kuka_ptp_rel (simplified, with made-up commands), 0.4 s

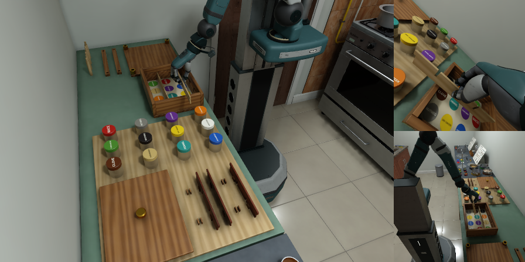R joints 90 27 130 -14 -1, 75 -472 138, -1 0 -100, 1 -100 0, 2, tips 15 39 124, 24 55 126, 6 55 125. Torso joints 750. Base. Camera 1009 -712 767, -68 23 -70, 31 95 1

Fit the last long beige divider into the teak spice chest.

PTP_REL {A1 -0.19, A2 0.02, A3 0.00, A4 -0.01, A5 0.11}
GRIP(0.0)
SET_base({forward -74.9, left 0.1, turn_left -0.05})
